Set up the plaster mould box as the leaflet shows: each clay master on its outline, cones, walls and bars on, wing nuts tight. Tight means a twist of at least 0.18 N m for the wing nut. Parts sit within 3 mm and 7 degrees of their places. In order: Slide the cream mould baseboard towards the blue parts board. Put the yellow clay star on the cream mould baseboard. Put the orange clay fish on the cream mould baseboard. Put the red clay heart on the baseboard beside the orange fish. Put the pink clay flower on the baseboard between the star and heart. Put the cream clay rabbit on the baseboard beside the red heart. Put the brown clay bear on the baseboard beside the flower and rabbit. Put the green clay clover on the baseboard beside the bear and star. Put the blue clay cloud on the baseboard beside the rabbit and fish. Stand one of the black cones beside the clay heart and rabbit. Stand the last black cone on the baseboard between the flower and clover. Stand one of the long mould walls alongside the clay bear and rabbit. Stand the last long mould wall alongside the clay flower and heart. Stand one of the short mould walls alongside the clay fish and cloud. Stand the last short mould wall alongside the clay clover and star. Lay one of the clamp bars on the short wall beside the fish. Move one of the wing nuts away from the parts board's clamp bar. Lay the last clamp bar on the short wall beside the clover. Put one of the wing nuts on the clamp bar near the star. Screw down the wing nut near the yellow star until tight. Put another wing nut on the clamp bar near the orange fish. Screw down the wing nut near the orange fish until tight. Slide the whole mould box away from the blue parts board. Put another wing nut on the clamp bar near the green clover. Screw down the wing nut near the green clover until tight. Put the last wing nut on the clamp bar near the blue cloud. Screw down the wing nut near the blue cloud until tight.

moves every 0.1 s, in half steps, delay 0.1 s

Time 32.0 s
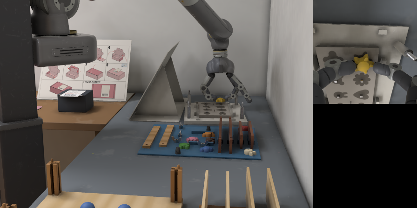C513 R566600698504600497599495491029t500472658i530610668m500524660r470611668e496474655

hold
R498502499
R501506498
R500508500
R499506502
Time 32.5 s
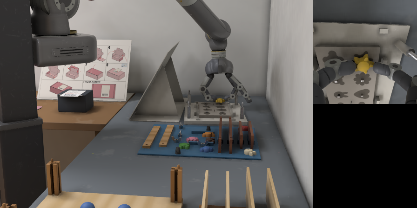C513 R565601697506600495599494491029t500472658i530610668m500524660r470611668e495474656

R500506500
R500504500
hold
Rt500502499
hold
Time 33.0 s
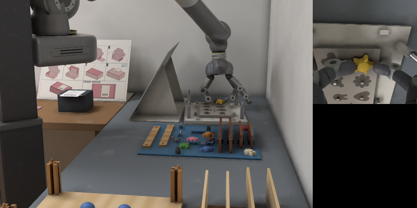C513 R565602697506600495599494491029t500472657i530610668m500524660r470611668e495475656

hold
R498492499500506500500
R498484499499518502500
R500482500498546504500
R503486499496574505500
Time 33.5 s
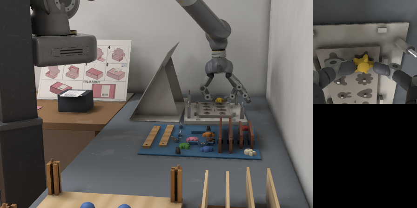C513 R565600697504600494596495473029t500472657i530610668m500524660r470611668e494475657

R501494498494592504500
R500500500492598503500
R500504500490598502500
R500508500488590502500
R498510499490566502500
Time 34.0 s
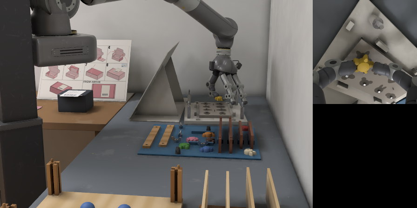C513 R565600697492599487538491408029t500472657i530610668m500524660r470611668e494488660

R498506499493542501500
R501502498498520499500
R501500498500504500500
hold
hold
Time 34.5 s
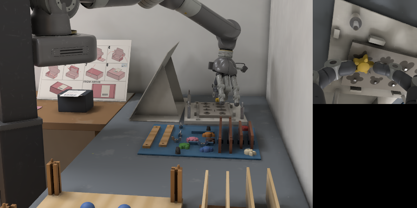C513 R564600697488598486519489402029t500472657i530610668m500524660r470611668e495492660

R502500501499500497500
R502502501498500495500
hold
R499502502
R500504500
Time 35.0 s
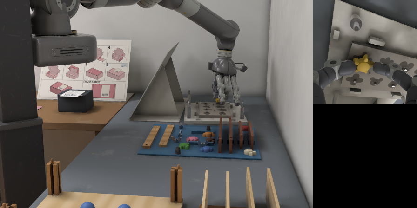C513 R565601697491599486519487403029t500472657i530610668m500524660r470611668e494492661

R500506500
R500508500
R500506500
R500504500
hold
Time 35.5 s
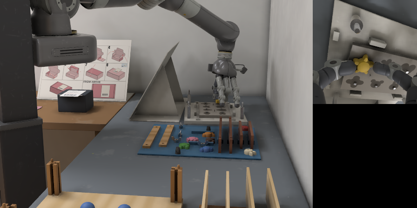C513 R565602697491599486519487403028t500473657i530610668m500524660r470611668e494493661

Rt500501500
hold
hold
hold
R498502499
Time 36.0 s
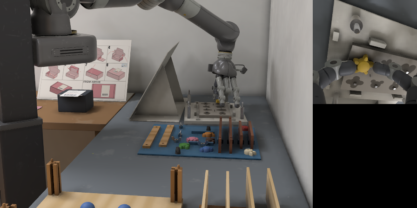C513 R565602697491599486519487403028t500473657i530610668m500524660r470611668e494493661

hold
hold
hold
R500494500501494498500
R497488501502486496500
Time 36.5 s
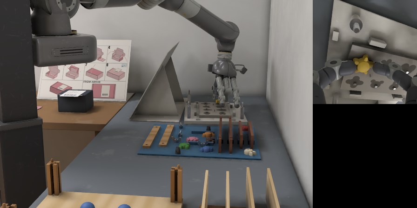C513 R565602697491599486521488403028t500473657i530610668m500524660r470611668e494492661

R497484501504466491500
R500484500505444487500e479424504
R501492498504434484500
R501506498503436484500
R500510500501454487500
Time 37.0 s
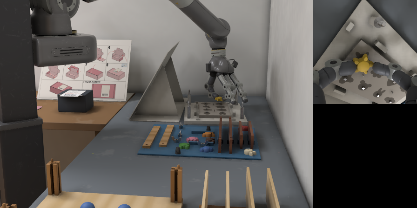C513 R565600697507599489559487420028t500473657i530610668m500524660r470611668e490478662

R499506502499472491500
R500502500500486496500
hold
R501504498
R500508500
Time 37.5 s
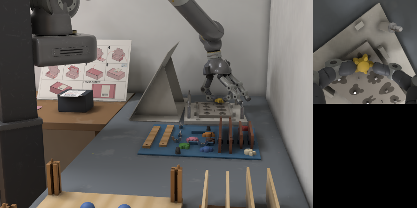C513 R565602697515599491573483433027t500473657i530610668m500524660r470611668e488473663

R500508500
R500506500
hold
hold
R500502500m500498499
Rt500500501m500499500
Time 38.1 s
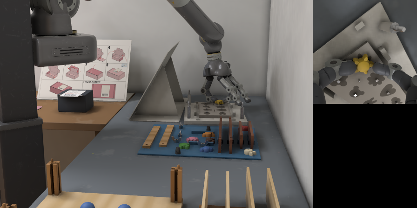C513 R565603697514599491573484433027t500473657i530610668m500524660r470611668e488474663

Rt500498500m500502500
Rt500497500m500503500
Rt500496500m500503500
R500502500
hold
Rt500497501
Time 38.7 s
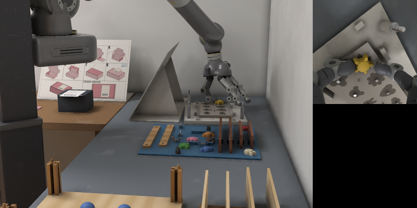C513 R565603697514599492573484433033t500470656i530610668m500527660r470611668e488474663

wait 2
R500488500t500496502m500501500
R500472500500504500500
R499460502506522502500t500499501i500505497m500502500r500504497
R498462504512542507500t500501500i500509494r500509494
R501478503514560513500i500510492r500511492
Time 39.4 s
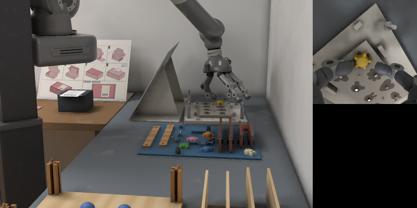C513 R565597698512599493564487425037t500467658i530613666m500528660r470613666e488470661

R500500504513568514500i500509493r500509493
R500512504510552513500i500506495
R499512502507532509500i500504497r500503497
R500506500503516503500
Ri500501499
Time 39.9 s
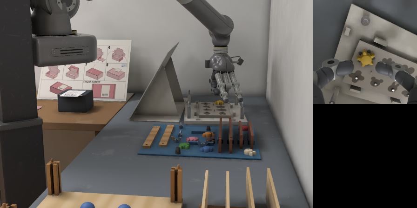C513 R564597698500600500524500403037t500468657i530624657m500529660r470623659e491474660

R499500502r500503497
Rr500504496
R500502500
R498514499
R496526498502500501500r500503497
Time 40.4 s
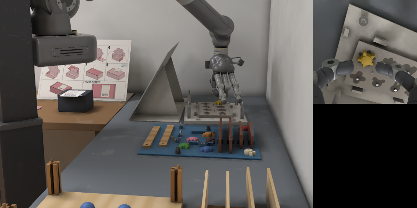C513 R564598699500600500523500403037t500468657i530624657m500529660r470622660e491474660

R498528499
R500522500
R500512500
R500504500r500503497
hold
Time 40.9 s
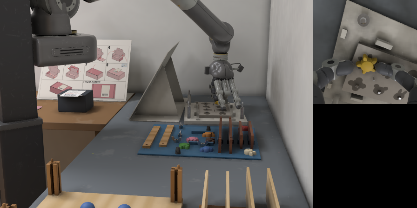C513 R564603699500600500523500403037t500468657i530624657m500529660r470620661e492478660

hold
R501498498500502500500t500504501m500496500r500505496
R503498499t500505501m500495500
Rt500505500m500495500
Rt500504500m500495500
Rm500495500
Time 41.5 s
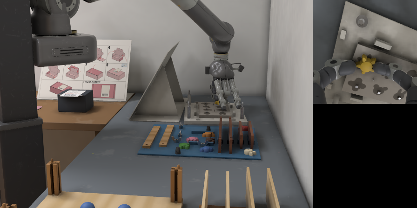C513 R564603698500600500522500403029t500473658i530624657m500525660r470623659e492478660

Rt500499499i500499501m500497499r500501499
Ri500494505m500497498r500498501
Ri500493506r500496503
Rt500502499i500492506m500496498r500497503
Ri500493506r500499501
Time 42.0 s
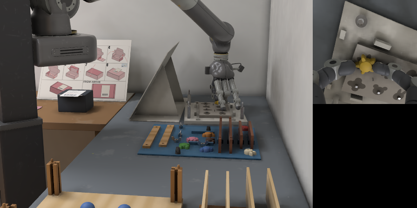C513 R564603698500600500522500403028t500472658i530618662m500523660r470617663e492478660

Ri500493505
hold
R500500500500500500500i500498501
Ri500499501
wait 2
R499484502
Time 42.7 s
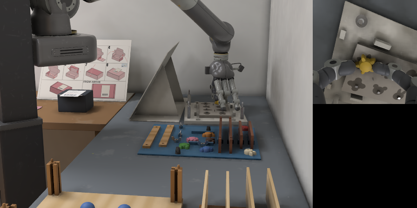C513 R564603698500600500523500403028t500472658i530611668m500524660r470618663e492478660

R499466502500498500500
R500448500500480500500
R499442497500458500500
R501456498498430499500
R501478498497406501500
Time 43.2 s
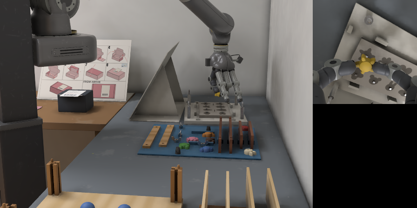C513 R564592698500600500545500411028t500472658i530611668m500524660r470617663e491469657

R501496498497396501500
R503502499500396500500
R498504499499396502500
R499504497499396502500
R501506498499394502500
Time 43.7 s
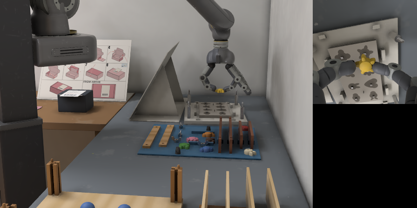C513 R564591698500600499599499489028t500472658i530611668m500524660r470617663e496468651

R501504498500394500500
R500506500500396500500
R500510500497396501500
R499518497497396501500
R501524498499396502500
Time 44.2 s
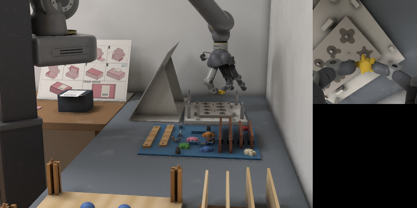C513 R564593698501600498561501580028t500472658i530611668m500524660r470617663e501470645

R501526498499400502500
R500526500498408499500
R500516500500432500500
R498510499499460502500
R501504498500482500500
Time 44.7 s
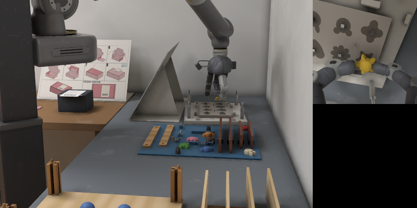C513 R564599698501600498484502599028t500472658i530611668m500524660r470617663e505475642

R500502500500494500500
hold
hold
R500502500498500499500
R500504500497498501500
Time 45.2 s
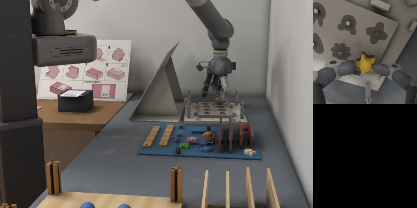C513 R564600697501600498478502598028t500472658i530611668m500524660r470617663e505475642

R500504500
R501504498
R501506498
R500508500
R499508502
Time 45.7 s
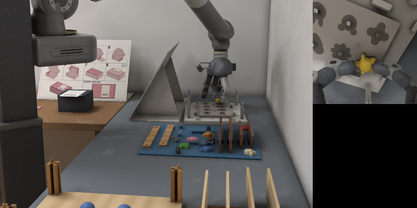C513 R564601697501600497477503597028t500472658i530611668m500524660r470617663e505477643

R500508500
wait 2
R500500500
hold
Ri500501499m500497499
R500500500t500501500i500500499m500499500
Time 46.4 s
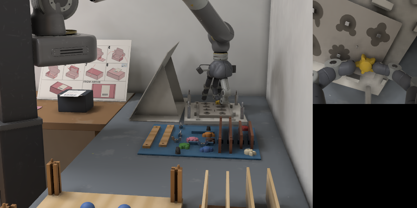C513 R564603697501600497477503597028t500472658i530611668m500524660r470617663e505478643

Rt500499500i500500501m500501500
Rt500497500m500502500
R500500500m500503500
Rt500499500i500505497m500503500r500503498
Ri500509493r500505496
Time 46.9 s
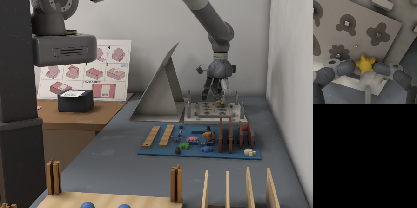C513 R564603697501600497477503597033t500470658i530612668m500526660r470618663e505478643

Ri500510492r500506495
Ri500508493
Ri500506495r500503497
Rr500502498
Ri500502498
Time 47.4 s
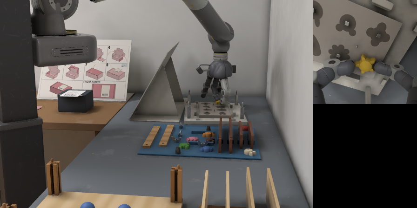C513 R564603697501600497477503597033t500470658i530624657m500527660r470622660e505478643

Rr500504497
R500498500t500496500m500504500
R500486500t500491504i500501499m500512507r500502498
R499472497t500487513m500519517
R495454485t500480517m500518515
R491446466502500501500m500512510
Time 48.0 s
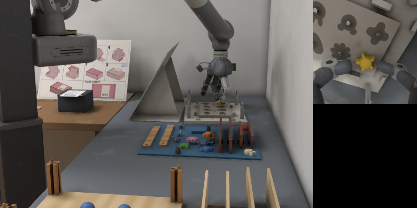C513 R564599697501600497477503597058t500461666i530624657m500542672r470625657e504472641

R484454435504500502500t500490507m500505503e502424440
R475472405506500502500
R472486388506502502500
R469494385506502502500
R468496386507502503500
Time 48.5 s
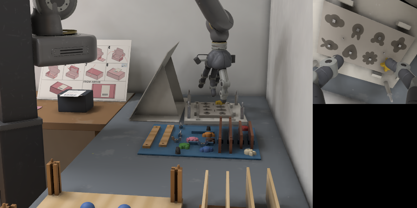C513 R558590674501600502478498598080t500447676i530625657m500550678r470625657e504452621

R470496387507502503500
R470496385506502502500
R470498385506500502500
R470500387507500503500
R472504388507502505500
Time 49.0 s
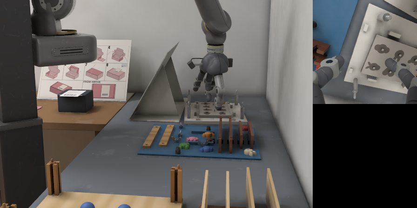C513 R550589642500600509479491597079t500448676i530625657m500550678r470625657e502441597

R474514398505502504500
R478522414504500502500
R485522439504500502500
R490516463
R495508485
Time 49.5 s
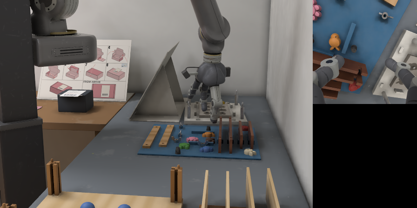C513 R544593620498599514479486597079t500448676i530625657m500550678r470625657e501441582

R499502497
hold
hold
R501512498500502500500
R502522496
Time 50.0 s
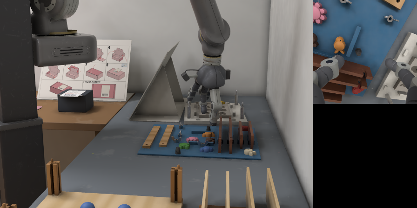C513 R543594618497599514480486597079t500448676i530625657m500550678r470625657e501442581

R502528496
R499526497
R492514499
R485504500
R482500501
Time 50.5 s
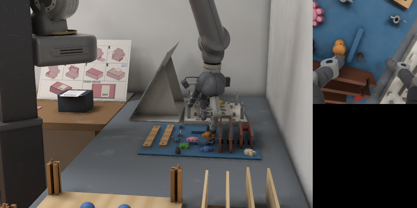C513 R543600617497599514480486597079t500448676i530625657m500550678r470625657e503445581

R481500503
R482500501
R482500501
R482500501
R482500501
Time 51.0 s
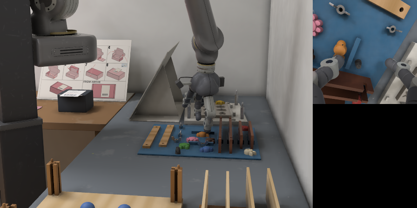C513 R538600618498599514480486597079t500448676i530625657m500550678r470625657e502443582

R482500501
R482500501
R484500502
R487500501
R493500501
